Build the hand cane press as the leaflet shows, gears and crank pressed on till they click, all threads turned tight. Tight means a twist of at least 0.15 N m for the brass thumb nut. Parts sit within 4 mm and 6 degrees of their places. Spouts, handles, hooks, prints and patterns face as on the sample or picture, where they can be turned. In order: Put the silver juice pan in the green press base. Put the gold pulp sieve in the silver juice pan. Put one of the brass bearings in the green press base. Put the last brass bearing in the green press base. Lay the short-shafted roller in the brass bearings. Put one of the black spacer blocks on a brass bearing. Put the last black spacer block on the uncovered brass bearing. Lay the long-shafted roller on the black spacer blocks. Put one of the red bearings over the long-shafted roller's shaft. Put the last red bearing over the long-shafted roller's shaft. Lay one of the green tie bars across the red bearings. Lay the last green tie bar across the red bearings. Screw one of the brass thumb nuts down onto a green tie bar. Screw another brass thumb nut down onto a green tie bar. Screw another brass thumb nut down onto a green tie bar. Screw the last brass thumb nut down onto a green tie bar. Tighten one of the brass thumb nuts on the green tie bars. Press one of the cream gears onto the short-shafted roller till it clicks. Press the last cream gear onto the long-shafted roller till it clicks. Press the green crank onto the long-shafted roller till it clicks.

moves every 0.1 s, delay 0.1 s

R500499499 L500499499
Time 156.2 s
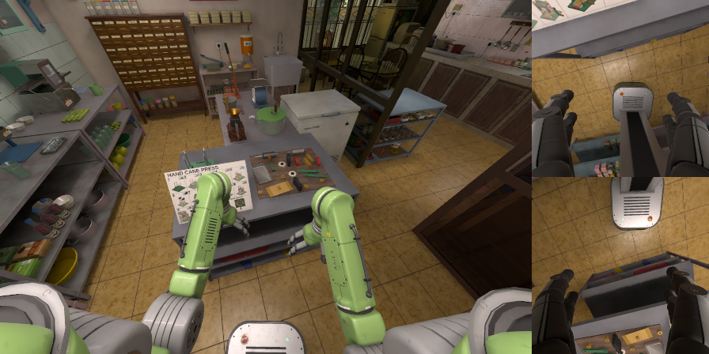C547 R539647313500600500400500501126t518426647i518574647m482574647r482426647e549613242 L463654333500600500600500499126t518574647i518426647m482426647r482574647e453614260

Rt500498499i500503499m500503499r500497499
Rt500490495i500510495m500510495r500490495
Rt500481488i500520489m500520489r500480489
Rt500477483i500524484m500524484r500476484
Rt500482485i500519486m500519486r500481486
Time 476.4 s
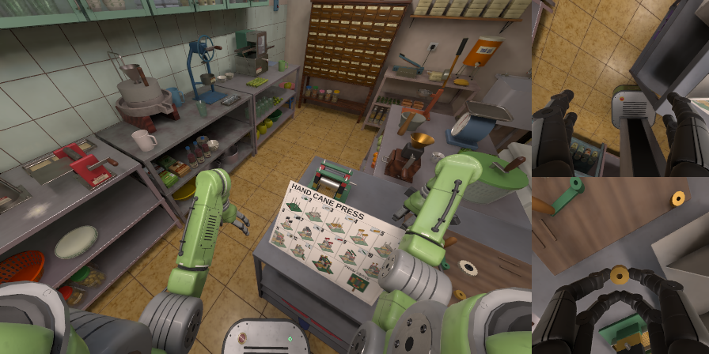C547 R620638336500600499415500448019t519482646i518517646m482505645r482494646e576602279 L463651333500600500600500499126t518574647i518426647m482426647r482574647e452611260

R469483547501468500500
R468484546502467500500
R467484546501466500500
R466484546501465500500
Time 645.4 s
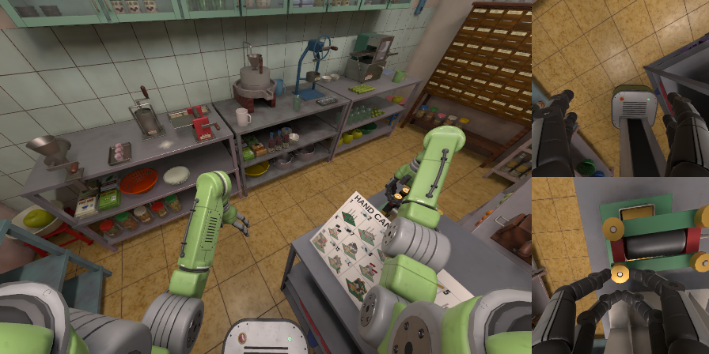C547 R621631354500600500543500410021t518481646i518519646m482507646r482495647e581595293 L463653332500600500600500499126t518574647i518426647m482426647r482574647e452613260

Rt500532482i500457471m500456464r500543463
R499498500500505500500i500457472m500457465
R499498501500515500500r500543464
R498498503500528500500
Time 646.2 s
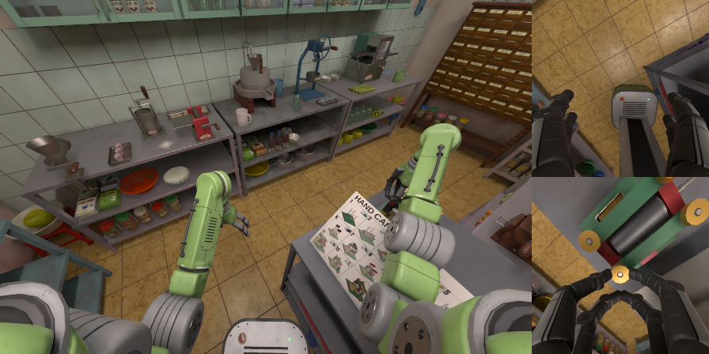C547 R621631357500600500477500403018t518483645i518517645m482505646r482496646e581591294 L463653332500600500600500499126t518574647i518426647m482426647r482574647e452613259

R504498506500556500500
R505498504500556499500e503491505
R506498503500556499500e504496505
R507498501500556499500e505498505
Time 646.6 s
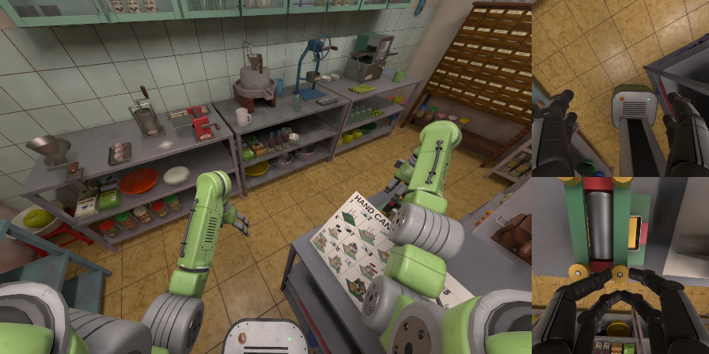C547 R623631360500600499412500452018t518483645i518517645m482505646r482496646e582585296 L463653332500600500600500499126t518574647i518426647m482426647r482574647e452613259

R507498499500556499500e505498503
R507498498501556500500e505499502
R507498496501556500500e505499501
R506498494500556500500e504500500
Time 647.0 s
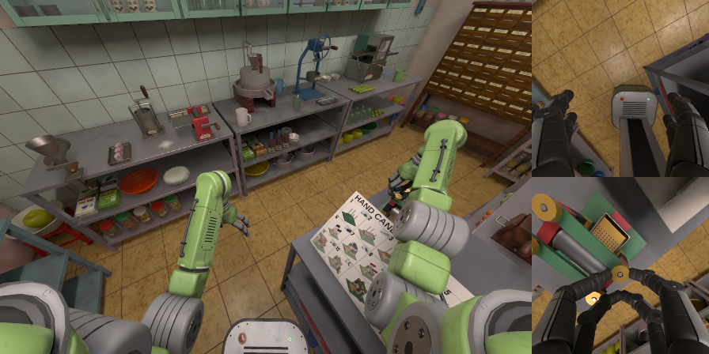C547 R627631360500600500406500533018t518483645i518517645m482505646r482496646e584584297 L463652332500600500600500499126t518574647i518426647m482426647r482574647e452613259

R505498493500556500500e503500499
R504498492500556499500e502500497
R502498491500557500500e501501497
R500498490500557500500e500502496
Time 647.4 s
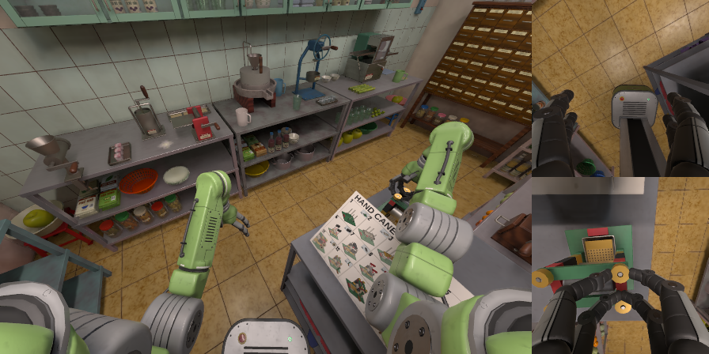C547 R629631357500600500461500592018t518483645i518517645m482505646r482497646e586584295 L463652332500600500600500499126t518574647i518426647m482426647r482574647e452613259

R499498490500556500500e499501495
R497498491500556500500e498501495
R495498491500556500500e497502495
R494498492500556500500e497502495
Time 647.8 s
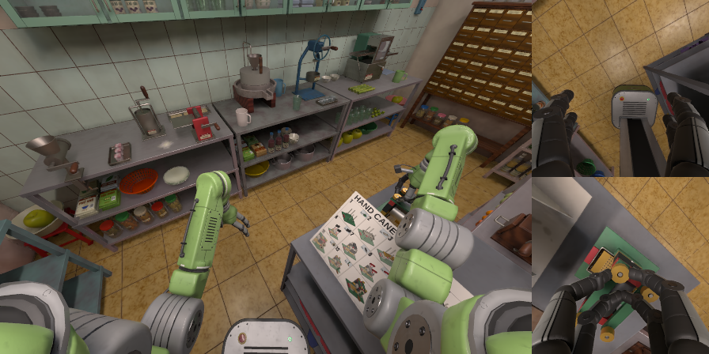C547 R629631354500600500543500590018t518483645i518517645m482505646r482497646e585586293 L463653332500600500600500499126t518574647i518426647m482426647r482574647e452613260

R493498493500557500500e496501496
R491498495500557500500e495501496
R491498496500556500500e495501497
R491498498500556500500e496500498
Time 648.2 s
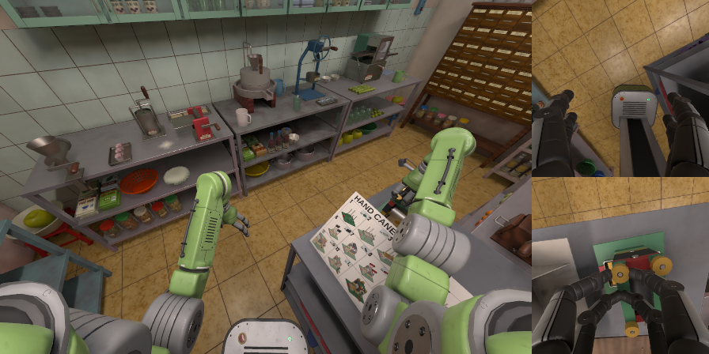C547 R627632352500600500592500538018t518483645i518517645m482505646r482497646e583587291 L463653332500600500600500499126t518574647i518426647m482426647r482574647e452613260

R490498500500556500500e496498499 Le500501501
R491498502501555500500e496500500
R492498503501553500500e497497501 Le500502501
R494498503500545500500e498497502
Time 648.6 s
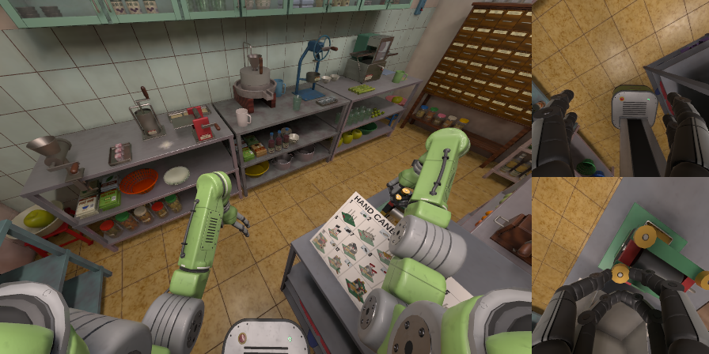C547 R623632352500600500586500449018t518483645i518517645m482505646r482497646e581587290 L463653332500600500600500499126t518574647i518426647m482426647r482574647e452614260

R496498503500534500500e499498503
R497498501500522500500
R498498500
hold
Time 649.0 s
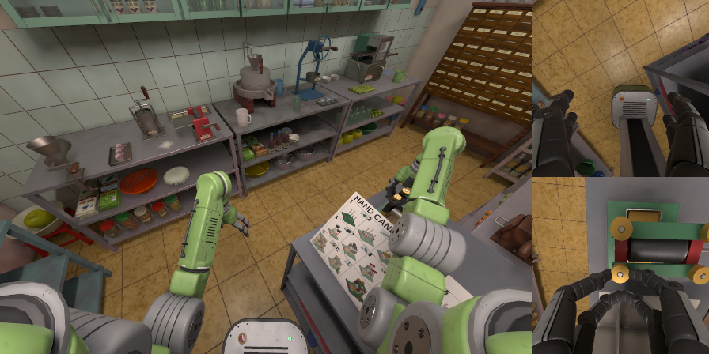C547 R622632353500600499557500418018t518483645i518517645m482505646r482497646e580586290 L463653332500600500600500499126t518574647i518426647m482426647r482574647e453614260

hold
Rt500516493i500475489m500475486r500525485
Rt500501500i500499500m500499500r500501500
R499498498501498499500t500499500i500501500m500501500r500499500
R500499498501495500500t500499500i500501500
R501499498500488500500t500499499i500501499m500501499r500499499
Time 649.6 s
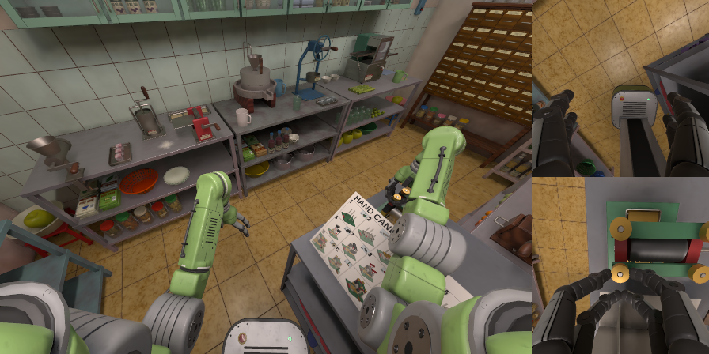C547 R622632353500600500557500418022t518481646i518519646m482507647r482494647e580586290 L463653332500600500600500499126t518574647i518426647m482426647r482574647e452614260

R502499498500478500500t500498499i500502499m500502499r500499499
R504499499500466500500t500491500i500508500m500512500r500488500
R507499501500456500500i500509501m500516500r500483500 Le500497501
R507499504500449500500t500495501r500484500
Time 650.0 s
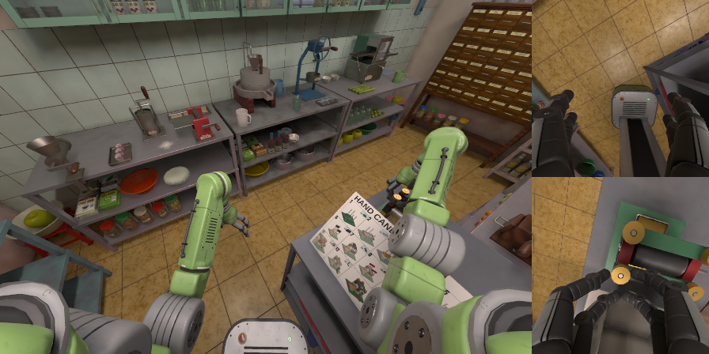C547 R623632353500600500580500440030t518477645i518523645m482511646r482491646e581588291 L463653332500600500600500499126t518574647i518426647m482426647r482574647e452614260

R505499506500445500500t500500501i500502501m500508500
R501499505500444500500t500503501i500498500e503502507
R499499502500445500500i500496500e500500504
R499499500500445500500e500499502
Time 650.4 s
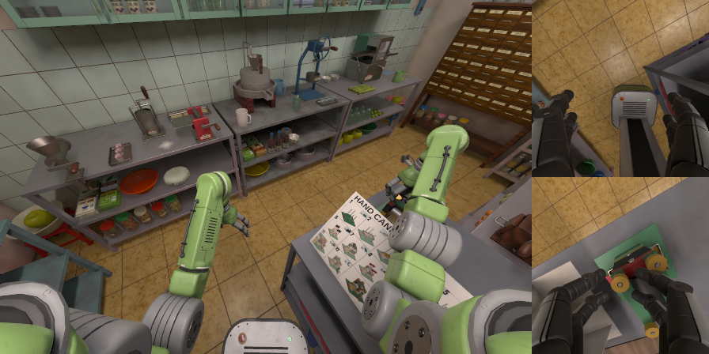C547 R625632355500600499600500505040t518473646i518528647m482524646r482476646e583589294 L463653332500600500600500499126t518574647i518426647m482426647r482574647e452613259

R499499499501444500500e500501502
R499499499501444500500e500501501
R499499499500444500500e500500502
R499498499500444500500e500499502
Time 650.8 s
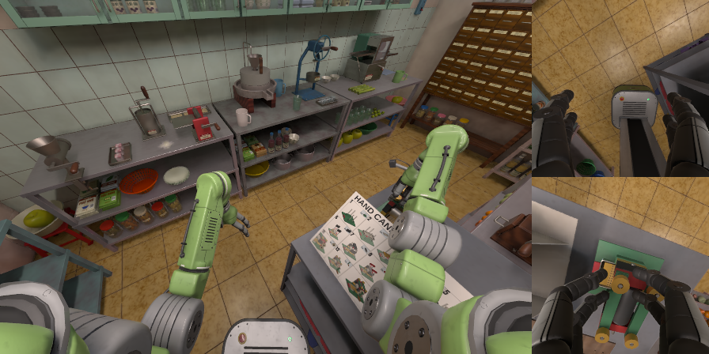C547 R625632356500600500556500583034t518475647i518525646m482525646r482475646e584590294 L463653332500600500600500499126t518574647i518426647m482426647r482574647e452613259

R499499499500444500500e500500502
R499499499500444500500e500500502
R499499499500444500500e500499502
R499498499500444500500e499499501
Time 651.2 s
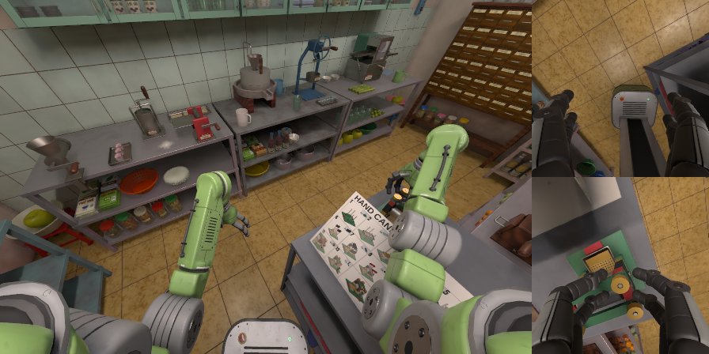C547 R625632356500600500486500599034t518475647i518525646m482525646r482475646e584589294 L463653332500600500600500499126t518574647i518426647m482426647r482574647e452613259

R499498498500444500500e499499501
R498499498500444500500e499501501
R498499499500444500500e500501502
R499499499500445500500e500500502
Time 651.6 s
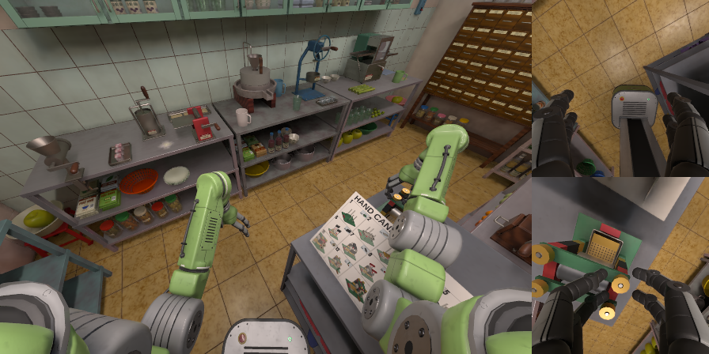C547 R625631356500600500412500547034t518475647i518525646m482525646r482475646e584589294 L463653332500600500600500499126t518574647i518426647m482426647r482574647e452613260

R499499499500444500500e500500501
R499499499500444500500e500501501
R499499499500444500500e499500501
R498498499500444500500e499499501
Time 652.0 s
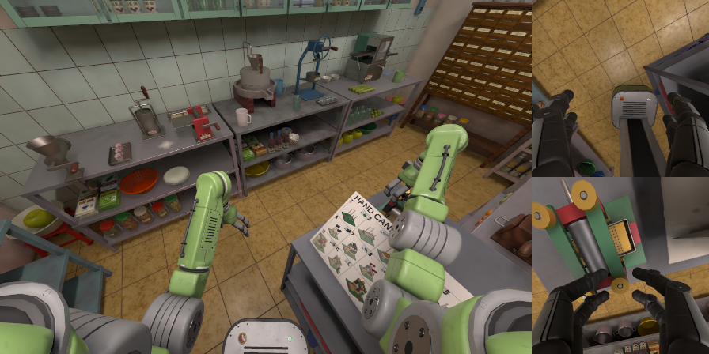C547 R625631356500600499406500466034t518475647i518525646m482525646r482475646e584589294 L463653332500600500600500499126t518574647i518426647m482426647r482574647e452613260

R497498499500444500500e498500501
R494499500501444500500
R491499499501445500500
R490499496500447500500
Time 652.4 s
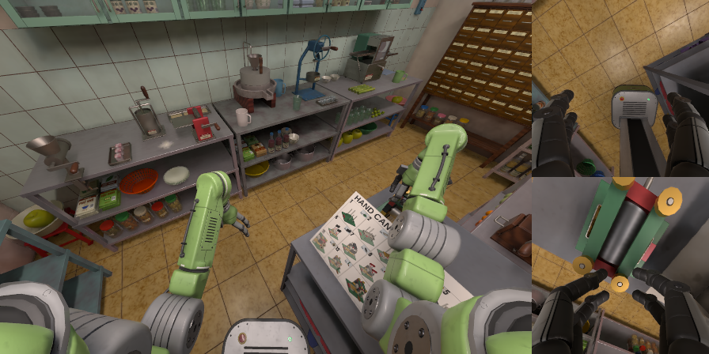C547 R624631356500600500462500407034t518475647i518525646m482525646r482475646e583590294 L463653332500600500600500499126t518574647i518426647m482426647r482574647e452613260

R491499494500451500500
R494499494500461500500
R498499495500472500500
R499499497500485500500
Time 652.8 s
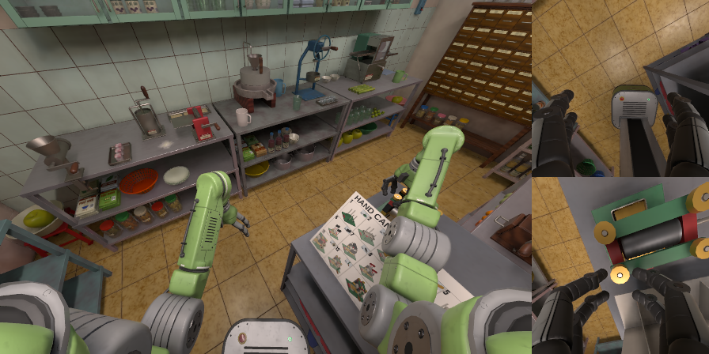C547 R621631354500600500531500405034t518475647i518525646m482525646r482475646e582595293 L463653332500600500600500499126t518574647i518426647m482426647r482574647e452613259

hold
R499499499
hold
Rt500503500i500498500m500498500r500502500
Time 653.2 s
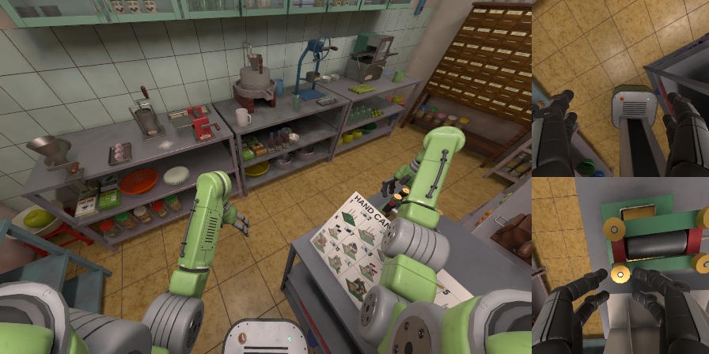C547 R621631354500600500544500410034t518475647i518525646m482525646r482475646e582595293 L463653332500600500600500499126t518574647i518426647m482426647r482574647e452613260

Rt500505500i500495500m500496500r500504500
Rt500505500m500496500r500504500
Rt500505500i500495500m500496500r500504500
Rt500505500i500495500m500496500r500504500
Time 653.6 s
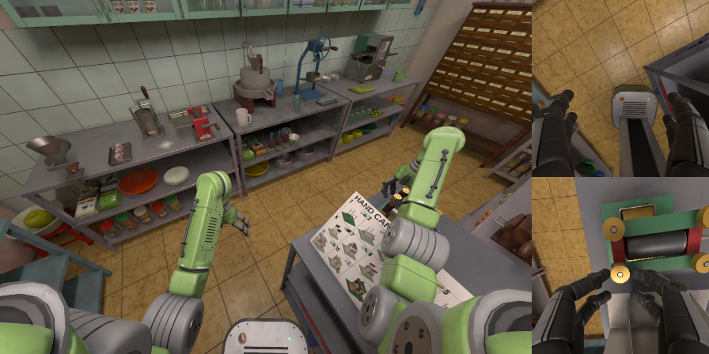C547 R621631354500600500544500410025t518480647i518521646m482522646r482479646e582595293 L463653332500600500600500499126t518574647i518426647m482426647r482574647e452613260

Rt501500500i500501500m500496500r500504500
Ri500500499m500496500r500504500
Rt500500499m500496500r500504500
Rm500496500r500504500
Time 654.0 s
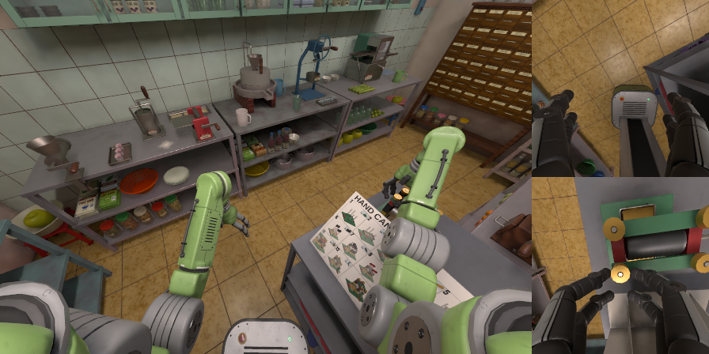C547 R621631354500600500544500410025t519480647i518521646m482517646r482483646e582595293 L463653332500600500600500499126t518574647i518426647m482426647r482574647e452613260

Ri500501500m500496500r500504500
Rm500496500r500504500
Rm500496500r500504500
Rm500496500r500504500
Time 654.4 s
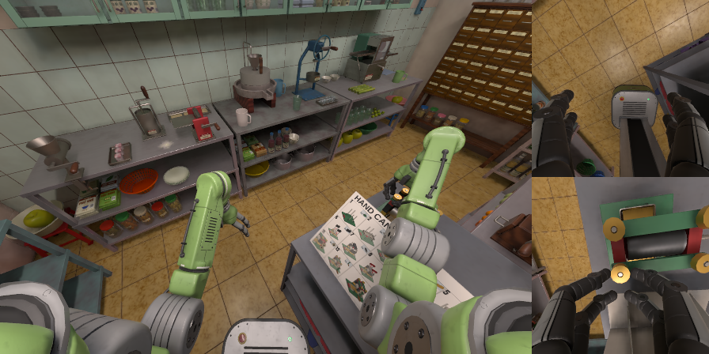C547 R621632354500600500544500410026t518480647i518522646m482512646r482488646e582595293 L463653332500600500600500499126t518574647i518426647m482426647r482574647e452613259

Rm500495500r500505500
Rm500495500r500505500
Rm500495500r500505500
Rt500506498i500492498m500492496r500508496
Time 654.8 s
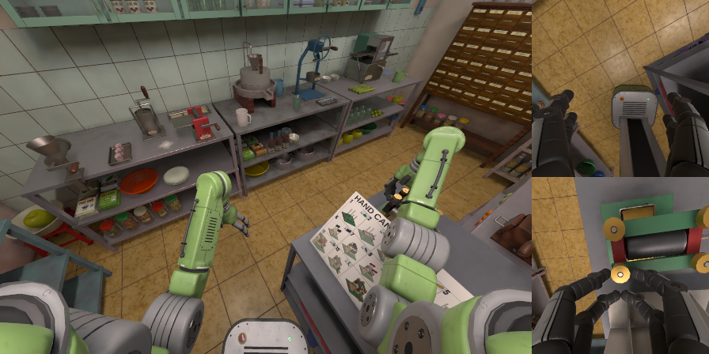C547 R621632354500600500544500410026t518480647i518522646m482507647r482493647e582595293 L463653332500600500600500499126t518574647i518426647m482426647r482574647e452613259

Rt500519492i500473489m500475485r500525485
Rt500530485i500459477m500462471r500538471
Rt500532482i500457473m500460467r500540467
R499498499500502500500t500532481i500457472m500459467r500541467
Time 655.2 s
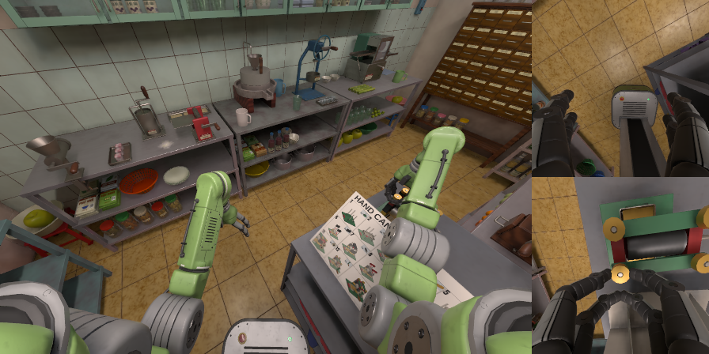C547 R621632354500600500544500410019t518483646i518518645m482505645r482495645e582595293 L463653332500600500600500499126t518574647i518426647m482426647r482574647e452613259

R499498500500510500500t500532482
R498498502500521500500m500460468
R498498504500534499500
R499498505500545499500
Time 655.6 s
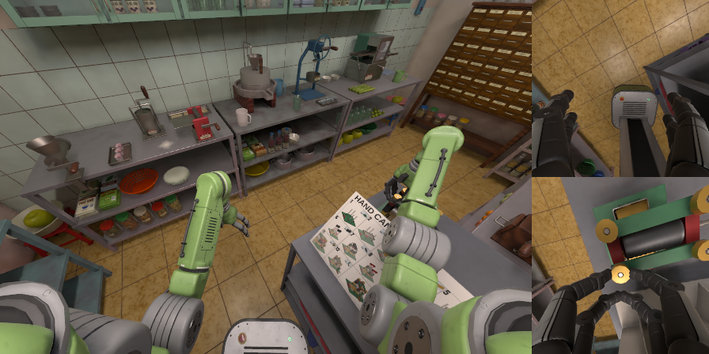C547 R621632355500600500523500403019t518484645i518518645m482505645r482496645e582594293 L463653332500600500600500499126t518574647i518426647m482426647r482574647e452613259

R500498506500551500500
R501498506501554500500
R503498506501556499500
R504498505500557499500
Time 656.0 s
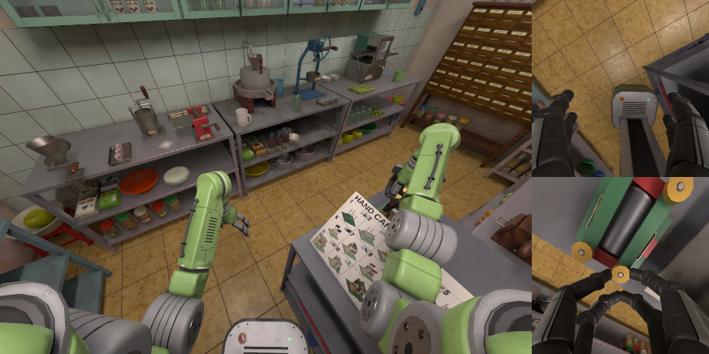C547 R622632358500600500449500414019t518483645i518518645m482505645r482496645e582589294 L463653332500600500600500499126t518574647i518426647m482426647r482574647e452613259

R505498503500556500500e504491505
R506498502500556500500e505496505
R507498500500557499500e506499505
R507498499500557499500e505499503
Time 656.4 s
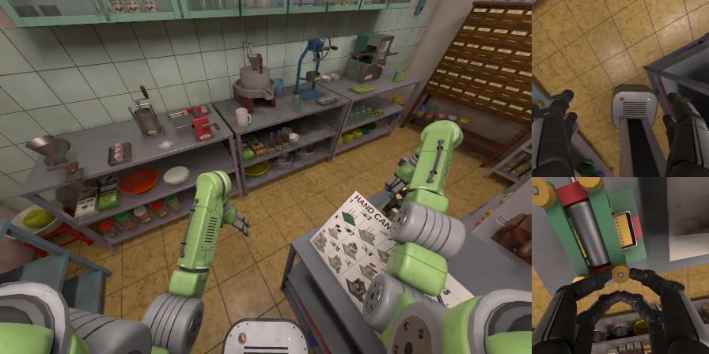C547 R624631360500600499402500481019t518484645i518518645m482505645r482496645e583585296 L463653332500600500600500499126t518574647i518426647m482426647r482574647e452613259

R507497497500556500500e505498502
R506498496501556500500e505499500
R505498494500556499500e503499498
R504498493500556500500e502500498
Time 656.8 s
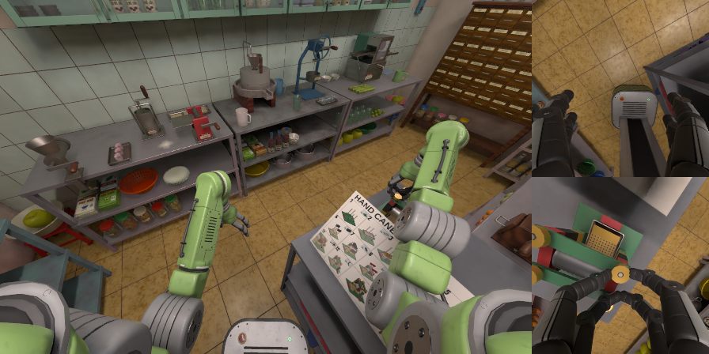C547 R628631359500600500420500561019t518483645i518518645m482505645r482496645e585584297 L463652332500600500600500499126t518574647i518426647m482426647r482574647e452613259

R503498492500557500500e502500497
R501498491500557500500e501501496
R500498491500556500500e500502495
R499498491500556500500e499502495
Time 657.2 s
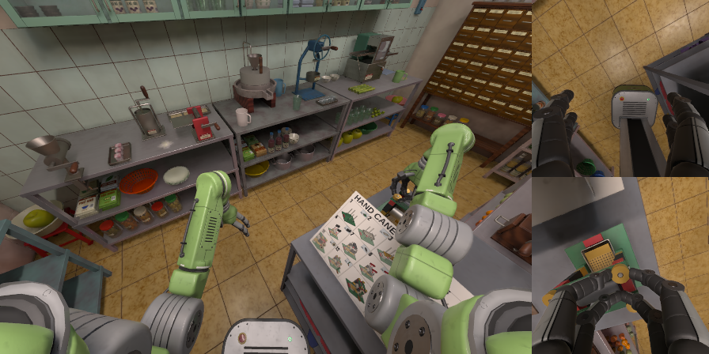C547 R630631356500600500492500600019t518483645i518518645m482505645r482496645e586585295 L463653332500600500600500499126t518574647i518426647m482426647r482574647e452613260

R496498491500557500500e497501494
R495498492500557500500e496501494
R493498493500556500500e496501495
R492498494500556500500e495502496
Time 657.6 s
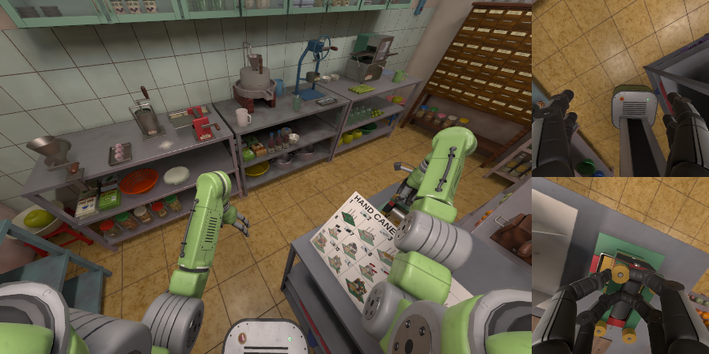C547 R628632353500600500569500572019t518483646i518518645m482505645r482496645e584586292 L463653333500600500600500499126t518574647i518426647m482426647r482574647e452613260

R492498496500557500500e495502496
R491498497500557500500e495500497 Le500501501
R491498499500557500500e495500499
R491498501500556500500e496501500
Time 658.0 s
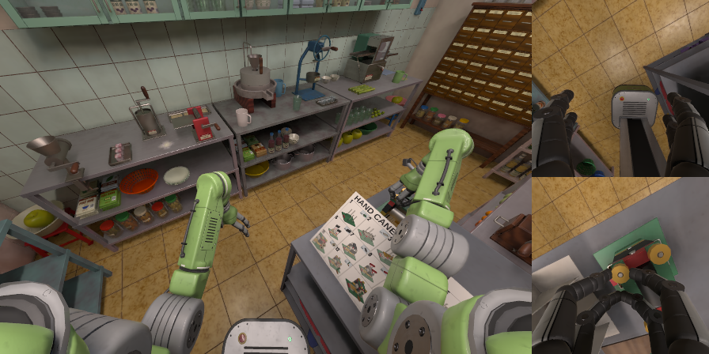C547 R625632351500600500600500497019t518483645i518518645m482505645r482496645e582588290 L463653332500600500600500499126t518574647i518426647m482426647r482574647e452614260

R492498502500553499500e496497501 Le500501501
R493498503500549499500
R495498503501540500500e498497502
R496498502501529500500e500501502
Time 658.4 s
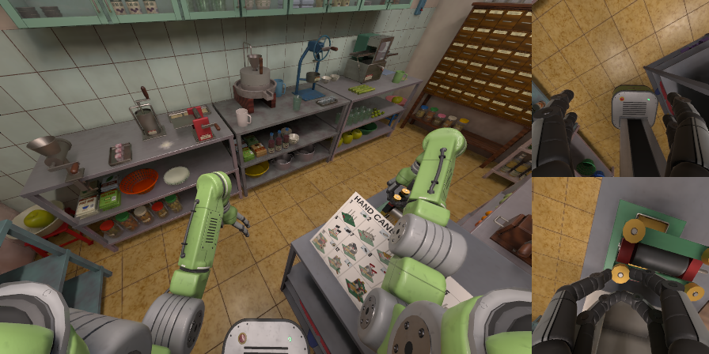C547 R622633352500600499576499435019t518484645i518518645m482505645r482496645e580586290 L463653332500600500600500499126t518574647i518426647m482426647r482574647e452614260

R498498500500515500500e500500502
R499498499e501500502 Le500496500
Re500500501 Le500498500
hold
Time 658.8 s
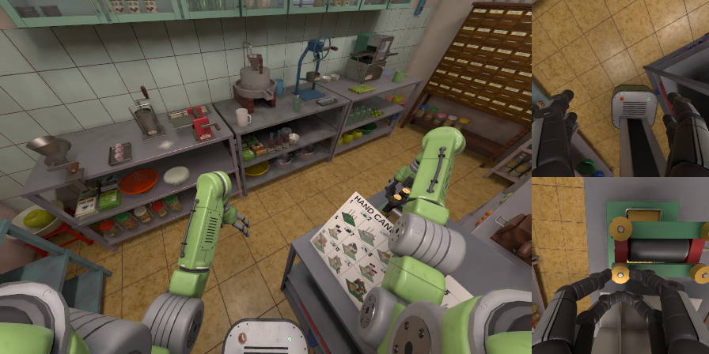C547 R622632353500600499555500417019t518483645i518518645m482505645r482496645e580587290 L463653332500600500600500499126t518574647i518426647m482426647r482574647e452614259

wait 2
Rt500517493i500476490m500477487r500523487
R498498498t500499500i500499500m500499500r500501500
R494498494500498500500i500501500m500501500r500499500
R490498491500495500500t500499499m500501499r500499499
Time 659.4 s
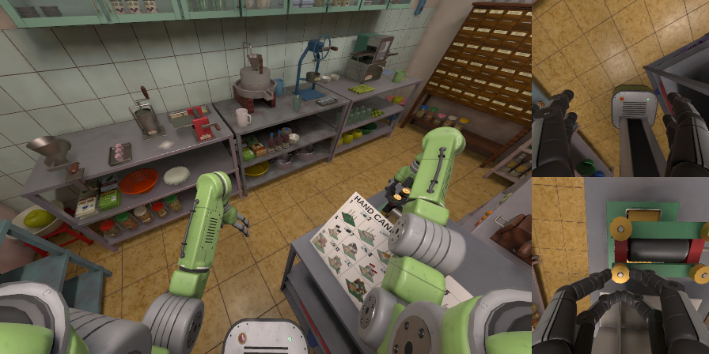C547 R622632353500600500556500417020t518483646i518518646m482505645r482495646e580586290 L463653332500600500600500499126t518574647i518426647m482426647r482574647e452614259

R492499490500488500500t500499499i500501499m500501499r500499499
R498499491500480500500t500498500i500503500m500502500r500499500
R503499494500476500500t500492501i500509501m500513501r500487501
R505500496500477500500i500507501m500516501r500483501
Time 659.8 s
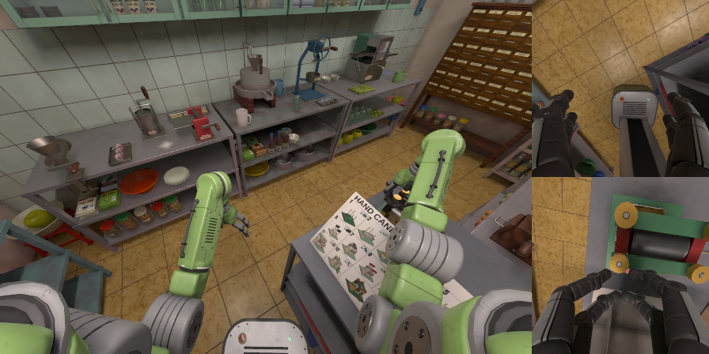C547 R620632350500600500569500428024t518480645i518520645m482508645r482493645e578588288 L463653332500600500600500499126t518574647i518426647m482426647r482574647e453614260

R503500498500486500500t500496501i500504501r500485501
R501499498500495500500t500501500i500499500m500507500
Rt500501500i500499500m500503500
Rm500502500
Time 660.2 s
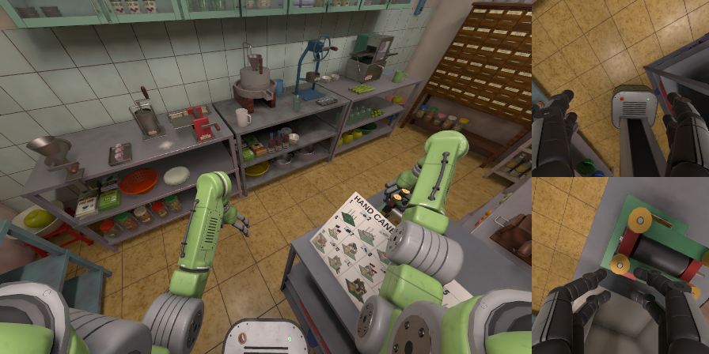C547 R621632349500600500583500445037t518474646i518526647m482523646r482477647e579589287 L463653332500600500600500499126t518574647i518426647m482426647r482574647e452614260

R498499499t500502500i500498500m500497500r500503500
Rt500504500i500495500m500495500r500505500
Rt500504500r500505500
Rt500504500i500495500m500495500r500505500
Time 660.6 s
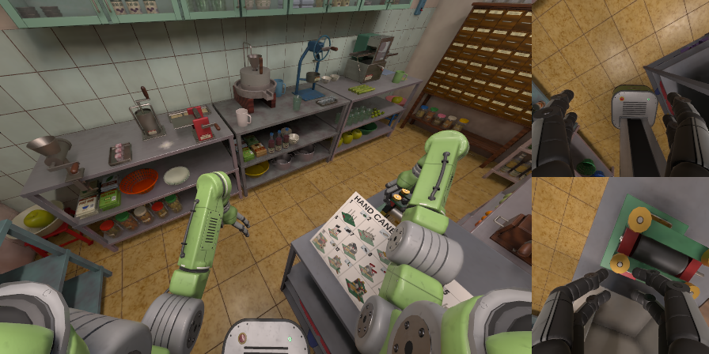C547 R621632349500600500584500445031t518477646i518524646m482522646r482478647e579589287 L463653332500600500600500499126t518574647i518426647m482426647r482574647e452614260

Rt500504500i500495500m500495500r500505500
Rt500504500i500495500m500495500r500505500
Rt500504500i500495500m500495500r500505500
Rt500504500i500495500m500495500r500506500
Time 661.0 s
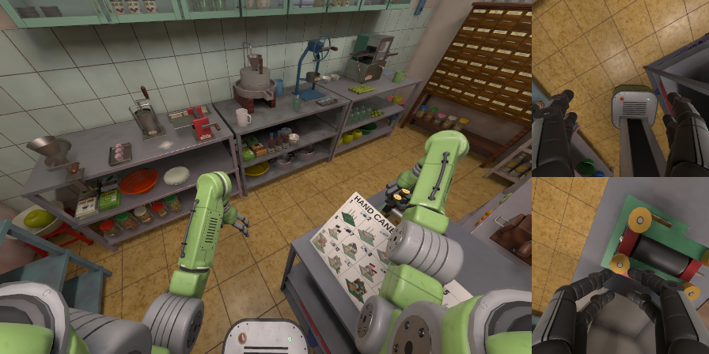C547 R621632349500600500584500445020t518482646i518518646m482516646r482484647e579589287 L463653332500600500600500499126t518574647i518426647m482426647r482574647e452614260

Rt500504500i500495500m500495500r500506500
Rt500504500i500495500m500495500r500506500
Rt500502500i500500499m500495500r500506500
Rt500499500i500501499m500495500r500505499
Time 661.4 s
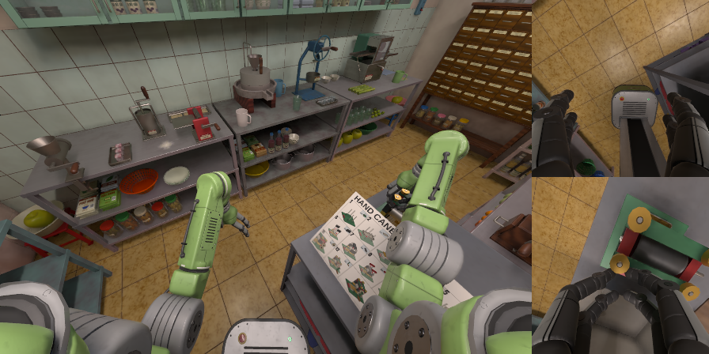C547 R621632349500600500584500445012t518486647i518514647m482511647r482491647e579589287 L463653332500600500600500499126t518574647i518426647m482426647r482574647e452614260

Rm500495500r500504500
Rt500507498i500489497m500492496r500509496
Rt500516493i500477490m500481489r500520488
Rt500516493i500476489m500479488r500523487
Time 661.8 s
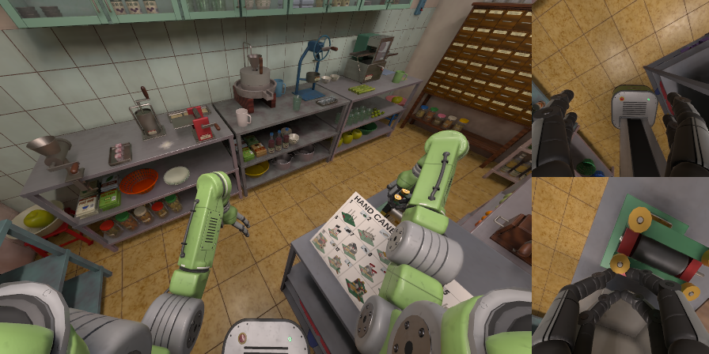C547 R621632349500600500584500445014t518486647i518515646m482507647r482494647e579589287 L463653332500600500600500499126t518574647i518426647m482426647r482574647e452614260

R499499499500501500500t500517492i500476488m500477487r500523486
R499498501500508500500t501519490i500474485m500473483r500527482
R498498502501517500500t501521488i500470481m500469479r500532478
R498497503501521499500t501521487i500469479m500465475r500536474e499499502
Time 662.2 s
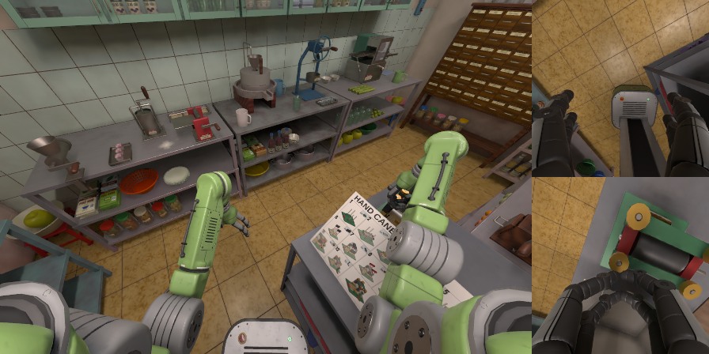C547 R621633349500600499582500443000t518493644i518507644m482506646r482496646e579589288 L463653333500600500600500499126t518574647i518426647m482426647r482574647e453614260

R498497504501520499500t501523486i500467477m500462471r500539470
R499496504501513500500t501523485i500467474m500459467r500542466
hold
R502497502t501523484i500465473
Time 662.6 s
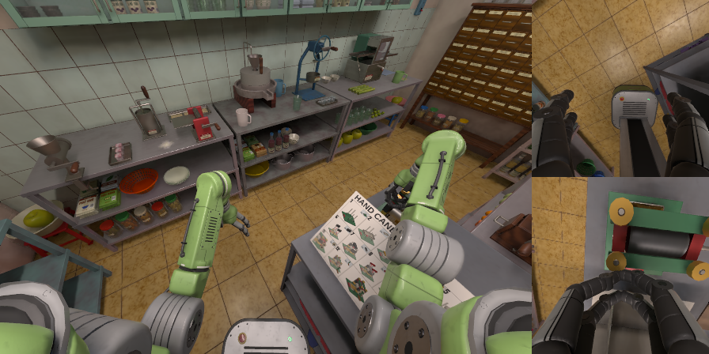C547 R620632350500600499563500422000t518497643i518503643m482506645r482497645e579588288 L464653333500600500600500499126t518574647i518426647m482426647r482574647e453613260

R502497501501500499500m500458466
hold
Rm500458467
Ri500466473m500459467
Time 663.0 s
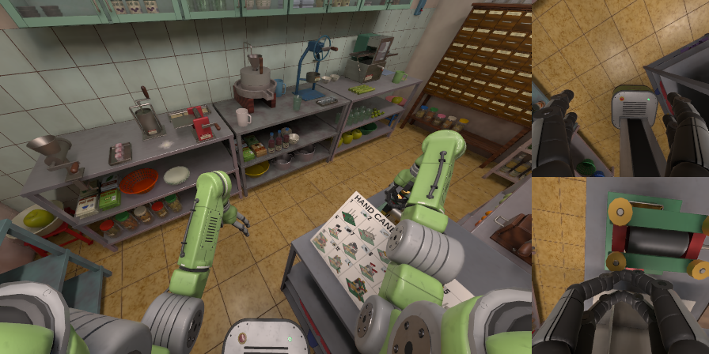C547 R620632350500600499563500422000t517497643i518503643m482506645r482497645e579588288 L464653333500600500600500499126t518574647i518426647m482426647r482574647e453613260

Rt501513491i500476484m500470479r500530479
R502497501501499500500t501494500i500501498m500496495r500502495
R502497501501498500500t501479504i500520503m500517501r500481501
R502497501501496500500t501477504i500524504m500519502r500479501
